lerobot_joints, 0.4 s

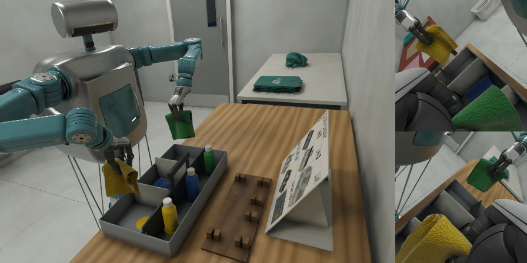R joints 73 81 -71 116 118 -69 -61, 351 -294 241, 0 0 -100, 1 100 0, 0, tips 15 33 124, 21 47 125, 3 46 125. L joints 96 47 -97 123 98 -49 -18, 352 73 240, 1 1 -100, 0 100 1, 0, tips 16 -28 123, 21 -43 123, 4 -42 123. Torso joints 379. Base. Camera 867 -792 678, -40 80 -45, 91 40 -9
{"right_j1.pos": 73.0, "right_j2.pos": 80.8, "right_j3.pos": -71.1, "right_j4.pos": 116.2, "right_j5.pos": 117.9, "right_j6.pos": -69.3, "right_j7.pos": -60.9, "right_grip.pos": 0, "right_thumb_x.pos": 15.2, "right_thumb_y.pos": 33.3, "right_thumb_z.pos": 124.0, "right_index_x.pos": 21.5, "right_index_y.pos": 46.9, "right_index_z.pos": 124.5, "right_middle_x.pos": 3.0, "right_middle_y.pos": 46.1, "right_middle_z.pos": 125.3, "left_j1.pos": 95.9, "left_j2.pos": 46.5, "left_j3.pos": -96.6, "left_j4.pos": 123.3, "left_j5.pos": 98.1, "left_j6.pos": -49.3, "left_j7.pos": -17.7, "left_grip.pos": 0, "left_thumb_x.pos": 16.1, "left_thumb_y.pos": -28.4, "left_thumb_z.pos": 123.5, "left_index_x.pos": 20.8, "left_index_y.pos": -43.5, "left_index_z.pos": 123.2, "left_middle_x.pos": 4.3, "left_middle_y.pos": -42.2, "left_middle_z.pos": 122.9, "t1.pos": 379.3, "forward.pos": 0.0, "left.pos": 0.0, "turn_left.pos": 0.0}

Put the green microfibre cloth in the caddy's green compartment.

{"right_j1.pos": 64.8, "right_j2.pos": 81.7, "right_j3.pos": -74.9, "right_j4.pos": 109.8, "right_j5.pos": 117.4, "right_j6.pos": -63.3, "right_j7.pos": -73.6, "right_grip.pos": 0, "right_thumb_x.pos": 18.7, "right_thumb_y.pos": 64.2, "right_thumb_z.pos": 111.0, "right_index_x.pos": 18.1, "right_index_y.pos": 27.3, "right_index_z.pos": 114.3, "right_middle_x.pos": 5.6, "right_middle_y.pos": 36.9, "right_middle_z.pos": 119.9, "left_j1.pos": 88.2, "left_j2.pos": 51.3, "left_j3.pos": -101.6, "left_j4.pos": 120.9, "left_j5.pos": 95.3, "left_j6.pos": -44.1, "left_j7.pos": -28.1, "left_grip.pos": 0, "left_thumb_x.pos": 17.9, "left_thumb_y.pos": -56.5, "left_thumb_z.pos": 113.2, "left_index_x.pos": 18.3, "left_index_y.pos": -28.1, "left_index_z.pos": 114.5, "left_middle_x.pos": 4.9, "left_middle_y.pos": -36.8, "left_middle_z.pos": 119.8, "t1.pos": 379.2, "forward.pos": 0.0, "left.pos": 0.1, "turn_left.pos": 0.0}
